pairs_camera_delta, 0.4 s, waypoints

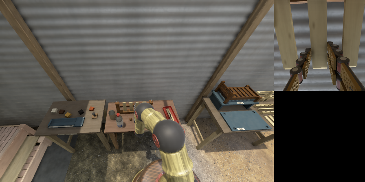R 7 155 1142, -6 -74 67, -100 4 -4, 33. Camera 1082, 0 -68 -73

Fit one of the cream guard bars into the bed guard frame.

position x=+0 y=+0 z=+3 rotation rx=-0.7 ry=+0.0 rz=-0.1 grip=+20
